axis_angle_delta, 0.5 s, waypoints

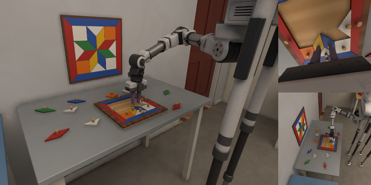R 575 217 59, 0 0 -100, -1 -100 0, 26. Base. Camera -56 734 449, 70 -60 -38, -64 -77 3

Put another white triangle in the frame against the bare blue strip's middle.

position: 0.0 0.1 0.0; rotation: -1.00 -0.02 0.02 0.1
base: 0.5 5.1 0.0
